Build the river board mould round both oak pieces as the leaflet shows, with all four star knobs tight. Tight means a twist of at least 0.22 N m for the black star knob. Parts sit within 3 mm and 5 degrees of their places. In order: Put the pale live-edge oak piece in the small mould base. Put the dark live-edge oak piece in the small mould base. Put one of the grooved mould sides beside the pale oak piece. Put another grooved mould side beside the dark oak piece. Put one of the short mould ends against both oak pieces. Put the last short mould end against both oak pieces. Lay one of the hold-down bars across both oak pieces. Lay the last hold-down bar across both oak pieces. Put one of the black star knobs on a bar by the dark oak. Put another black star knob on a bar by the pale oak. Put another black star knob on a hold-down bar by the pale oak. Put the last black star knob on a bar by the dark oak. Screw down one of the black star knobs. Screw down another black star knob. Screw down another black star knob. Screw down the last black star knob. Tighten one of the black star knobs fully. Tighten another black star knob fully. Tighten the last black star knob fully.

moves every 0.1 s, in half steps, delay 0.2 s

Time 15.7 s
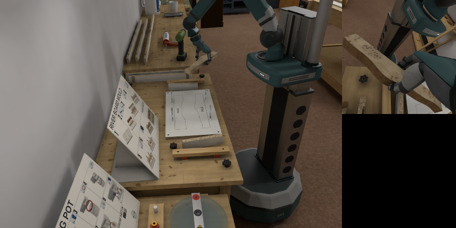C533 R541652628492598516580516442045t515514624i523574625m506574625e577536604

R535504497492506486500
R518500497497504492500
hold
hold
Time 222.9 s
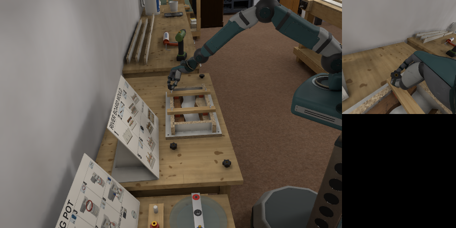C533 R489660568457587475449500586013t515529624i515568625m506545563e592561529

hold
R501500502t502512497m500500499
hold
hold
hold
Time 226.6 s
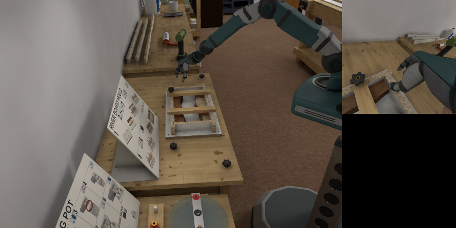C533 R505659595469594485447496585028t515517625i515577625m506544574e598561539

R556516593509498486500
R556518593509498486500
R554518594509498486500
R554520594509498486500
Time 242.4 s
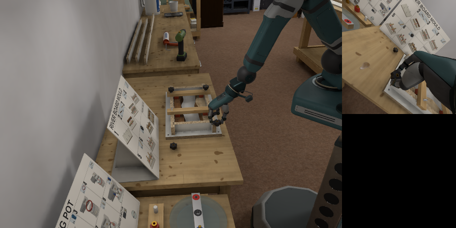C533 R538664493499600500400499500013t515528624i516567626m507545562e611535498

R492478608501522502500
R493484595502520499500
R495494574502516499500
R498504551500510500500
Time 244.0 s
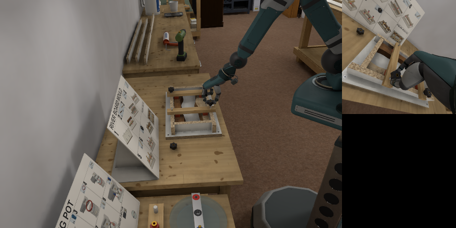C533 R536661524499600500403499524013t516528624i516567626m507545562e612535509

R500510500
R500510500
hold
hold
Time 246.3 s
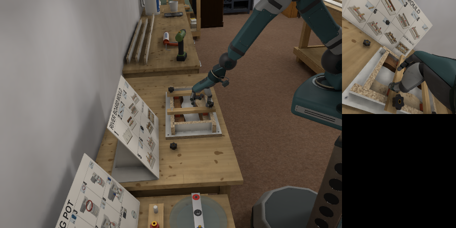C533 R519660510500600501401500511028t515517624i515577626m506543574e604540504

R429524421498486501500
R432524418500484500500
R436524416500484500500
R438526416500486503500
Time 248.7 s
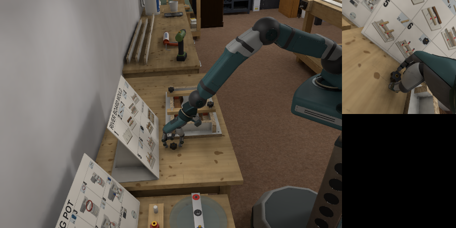C533 R489685475500600493400500499028t515517624i515577626m506543574e580571489

hold
Rt500505500
Rt500505500i500494500
Rt500504500i500494500
Rt500504500i500494500
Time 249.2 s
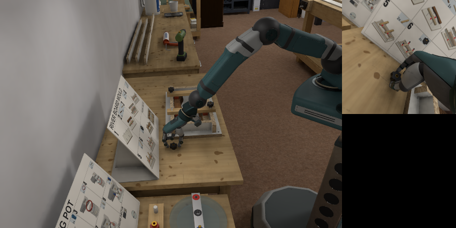C533 R489685475500600493400500499021t515522624i515571626m506543574e580571489

Rt500504500i500494500
Rt500501500i500498500
Rt500505499i501494498m500500499
Rt501510497i502489496m500500497
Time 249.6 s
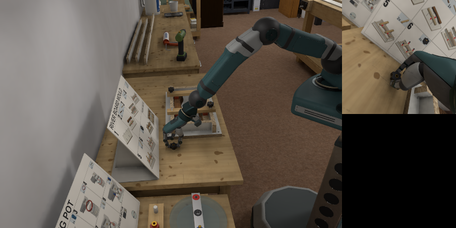C533 R489685475500600493400500499015t515525625i515566626m506543574e580571489

Rt501514497i502487496
Rt501514497m500500497
Rt501514497i501488497m500500497
Rm500500497
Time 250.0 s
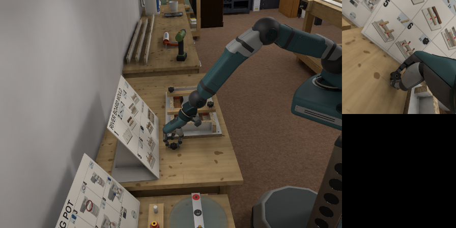C533 R489685475500600493400500499014t515526624i516565625m506544571e580571489

Rm500500497
R500498500
R501482502m500500497
R501462502
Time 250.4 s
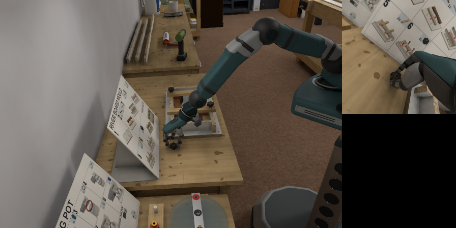C533 R489685475500600493400500499014t515526624i515565625m506544568e580571489

R501436504
R499420508500502500500m500500497
R499424523500504500500
R498438541500506500500
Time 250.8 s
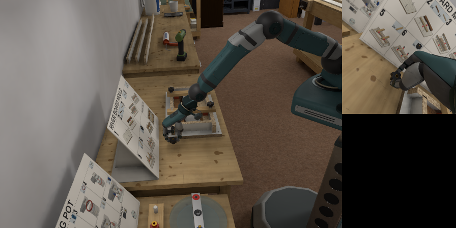C533 R489673476500600493400500499014t515526624i515565625m506544565e584563490

R497454567500512500500m500501499
R498468588499516498500
R500478597500516497500
R500480602502516499500
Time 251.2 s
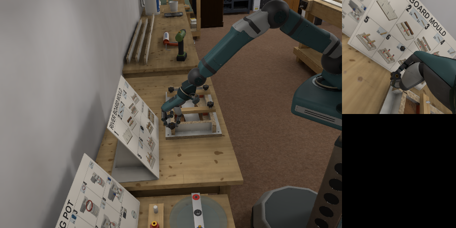C533 R488662489499600493400500507014t515526624i515565625m506544563e588556496

R499484603500516500500
R500486602500516500500
R502490593500514500500
R501496582500512500500
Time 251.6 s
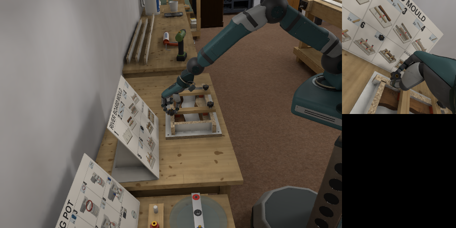C533 R488659510499600493402500519014t515526624i515565625m506545563e589555504

R499504560500510500500
R500508540500506500500
R501508522
hold
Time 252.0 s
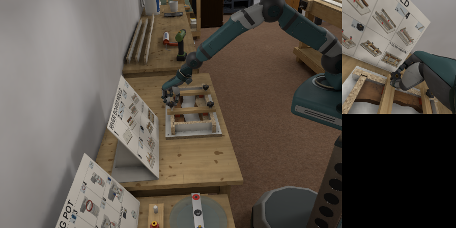C533 R488659522499600493404501526014t515526624i515565625m506545563e589556509

hold
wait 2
R503504500
R503508500
R500510500
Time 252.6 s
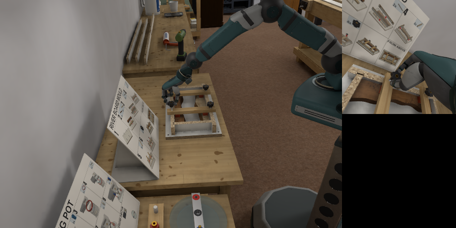C533 R488659523499600494404500527014t515526624i515565625m506545563e589557510

R500510500
R500510500
R500510500
R500510500
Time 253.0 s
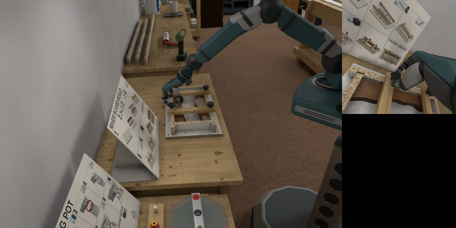C533 R488662523499600494404500527014t515526624i515565625m506545563e588558510

R500508500
hold
R501500502
hold
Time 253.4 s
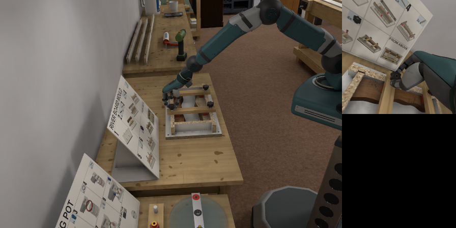C533 R488663523499600494404500527014t515526624i515565625m506545563e587558510

hold
Rt501507498i501494498
Rt500499500i500499500
Rt500498500i500502500
Rt500496500i500504500
Rt500493500i500508500m500500502
Ri500508500m500500506
Rt500498500i500505500
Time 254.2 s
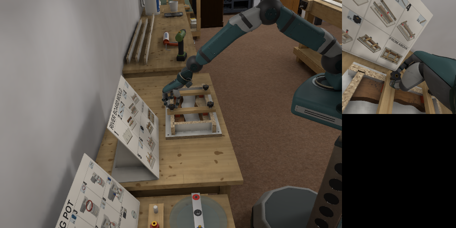C533 R488663523499600494404500527020t515522624i515569625m506545563e588558510

Rm500500506
R500492500m500500505
R500480500m500499505
R500466500
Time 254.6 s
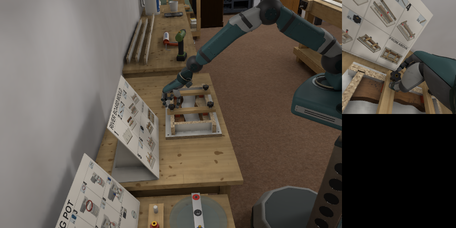C533 R488663523499600494404500527025t515519624i515574625m506544571e588558510

R500456500
R500454500
R500464500
R500476500
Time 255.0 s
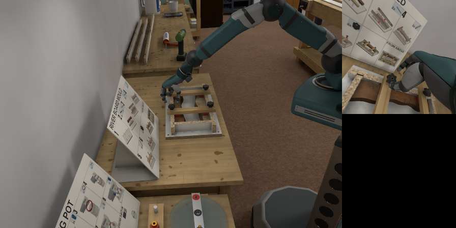C533 R488655523499600494404500527024t515519624i515574625m506543574e591554509

hold
hold
hold
Rt504502500i500504500m500500502
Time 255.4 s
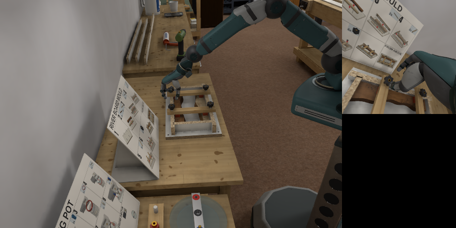C533 R488652523499600494404500527024t515519624i515574625m506543574e592553509

Rt529517498i500520499m499500514
Rt548538485i503546490m497529546
Rt548557468i507557478m497581545
Rt522565456i509545476m499602517
Rt493554461i509525482m501581488
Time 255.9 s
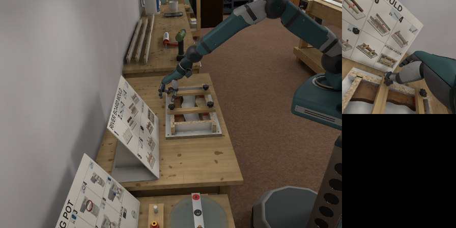C533 R488652523499600494404500527026t562551613i517616618m504568619e592553509

Rt484532476i506511490
Rt487512492i503503497m500508493
Rt495498505i502493507m500476514
Rt494488513i502485513m500420512
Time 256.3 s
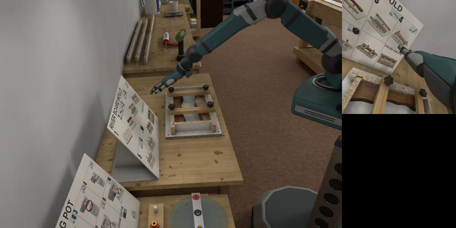C533 R488652523499600494404500527026t558603574i526641599m505648608e592553509

Rt487482518i502473519m501397473
Rt478480514i502479514m501420445
Rt483486508
Rt489491503i500492504
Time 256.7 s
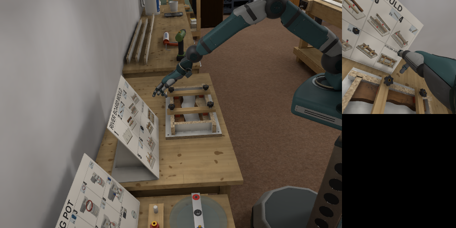C533 R488652523499600494404500527000t544587592i529618618m505544593e592553509

Rt496497500m500499493
Rt498498501m500501494
R508502504500500497500t499499500
R522506509501498494500
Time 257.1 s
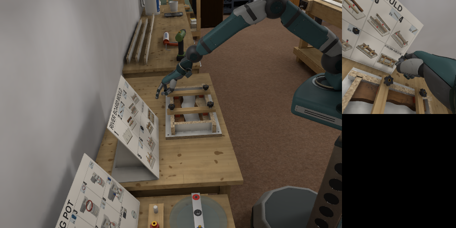C533 R488652523499600494404500527000t533579594i529610621m505539567e592553509

R541510515501498492500t500499500
R558516522503498488500
R565520524502498486500
R558518522503498488500
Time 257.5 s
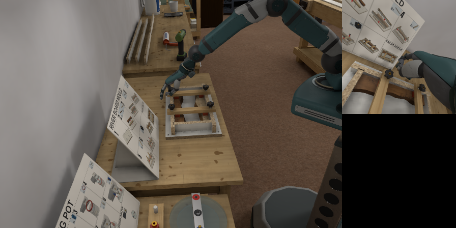C533 R496654526505600495404506526000t533578594i529610622m505540564e594550510

R546520516502498489500
R531526512501498492500
R519530509
R511532504
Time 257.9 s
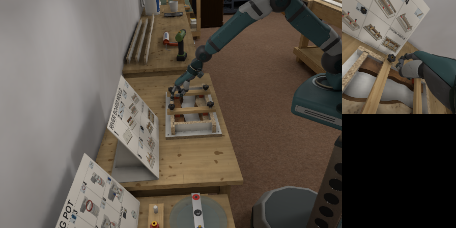C533 R507659530512599496404513524000t533578594i529610622m505540564e596548512

R506524501
hold
hold
hold
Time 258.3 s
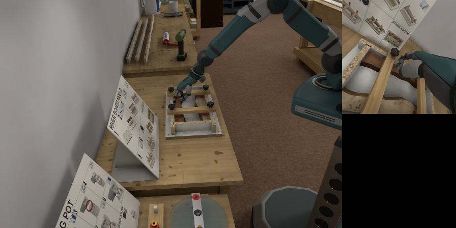C533 R508664530513599497404513524000t533578594i529610622m505540564e595550513

R506500481500496500500
R512500462500492500500
R505500456500492500500
R490500463499492498500
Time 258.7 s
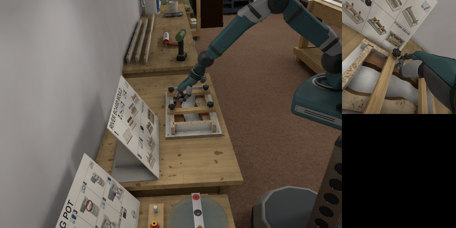C533 R509664526513599497403513521000t533578594i529610622m505540564e596549511

R477500469499494498500
R472500476500494500500
R466502488i503507497
R463502500i503509496
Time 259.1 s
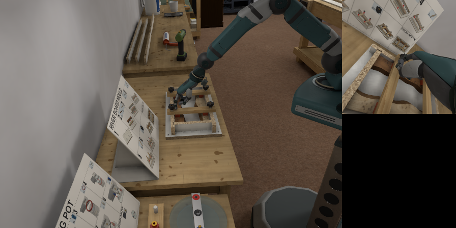C533 R507663520513599498402514517000t533578594i527602624m505540564e594550508

R466502515500502500500i501510496
R473500525500504500500i499508497
R488498531500506500500
R502500533500508500500i497502499
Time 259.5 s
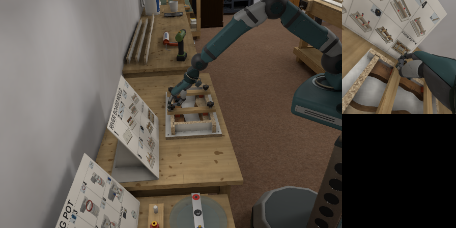C533 R500664521514599498402514517000t533578594i532612620m505540564e591554509

R513500528500506500500i499498501
R523500521500504500500
R531500512500504500500i499495502
R533500501
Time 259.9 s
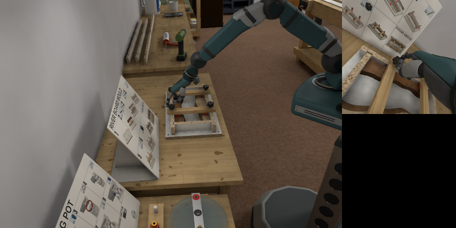C533 R502664527514599497403514521000t533578594i529613620m505540564e592553511

R531500487500498500500i500495502
R525500477
R513500471500494500500i502495502
R499500466502492499500i503496502
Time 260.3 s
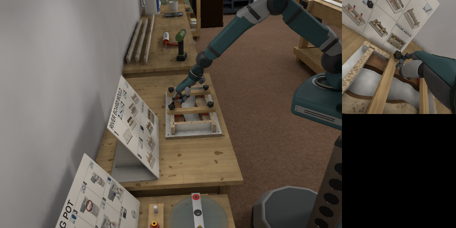C533 R508664526513599497403513522000t533578594i526611621m505540564e595549511

R485500466502492499500
R474500472500494500500i504502500
R465502483i505505498
R462502496i504508497
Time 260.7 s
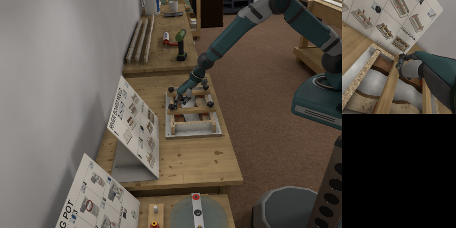C533 R507664520513599498402513518000t533578594i527601625m505540564e594550509

R466502511i502510496
R475500523500502500500i501508497
R488500531500506500500
R499500533500506500500i499503499
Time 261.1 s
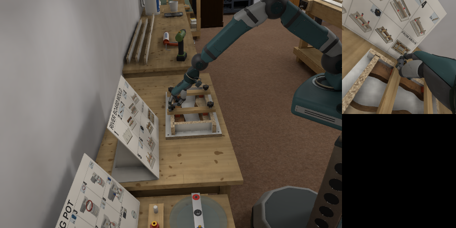C533 R500664521513599498402514517000t533578594i533609621m505540564e591554509

R513500531500506500500
R523500525500506500500i497499500
R531500515i496498501
R534500502i496497502
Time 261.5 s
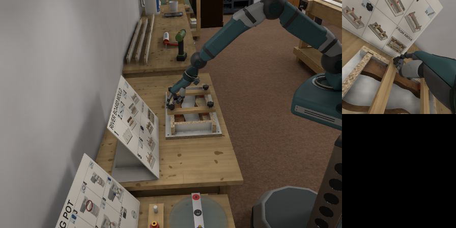C533 R502664527513599497403514521000t533578594i533616619m505540564e592553511

R532500489i496494503
R526500478500496500500i497492504
R515500469i499494503
R499500466500494500500i500494502
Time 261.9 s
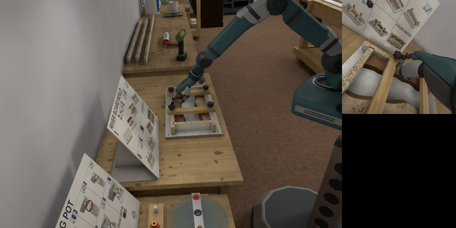C533 R508664526513599497403513521000t533578594i525613620m505540564e595550511

R485500466502492499500i504497501
R473502470500492497500i506498500
R464502482
R461504494i505507497
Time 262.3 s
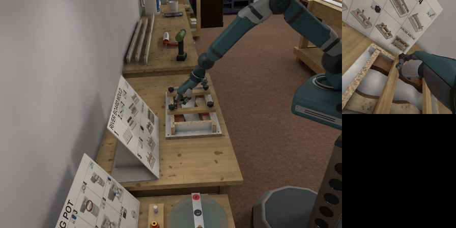C533 R507664521513599498403514518000t533578594i525600624m505540564e594550509

R466504511500500500500i503509497
R473502525500502500500i501509497
R487500532500506500500i500507498
R500500537500508500500i499505498
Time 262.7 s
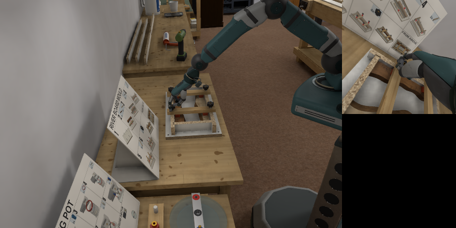C533 R500664521514599498402514517000t533578594i532606622m505540564e591554509

R514498532i498504499
R525498524500506500500i498503500
R532500513i497502500
R532500503i496499501
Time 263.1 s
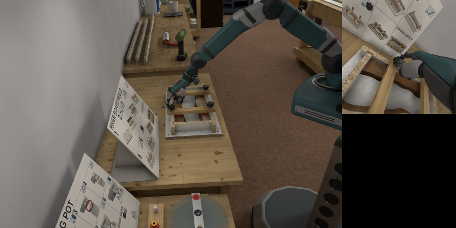C533 R502664527514599497403514521000t533578594i532616618m505540564e592553511

R523500501i496497502
Ri498496502
Ri500495503
Ri500493503
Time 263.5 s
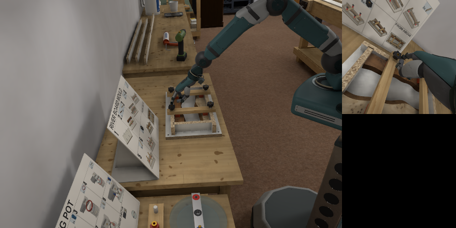C533 R506664528513599497403514522000t533578594i527618618m505540564e594551512

R502500496i501493503
R509500488500498500500i501493502
R515500479500496500500i502496501
R510500470500494500500i503496501
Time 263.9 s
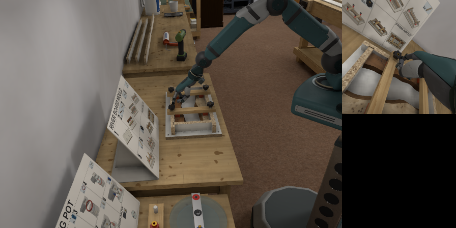C533 R507664527513599497403514522000t533578594i526611621m505540564e594550511

R500500463500492500500i503496501
R486500463
R473502473500494500500i504500499
R467502485i504501499
